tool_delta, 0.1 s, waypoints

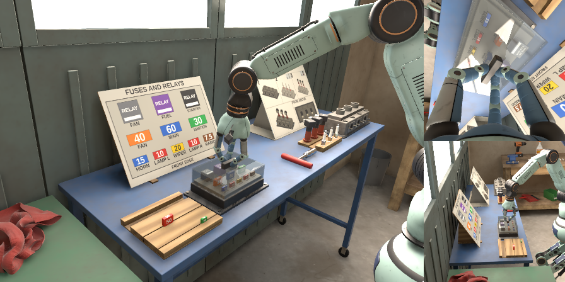R 65 405 844, -9 99 11, -72 -14 68, 6, tips 0 -19 146, 5 5 146, -6 5 146. Base. Camera 507, 2 38 92, 100 -4 0

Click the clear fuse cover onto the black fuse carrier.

R500498513500500500513t500523487i474483477m526483477 B500500500
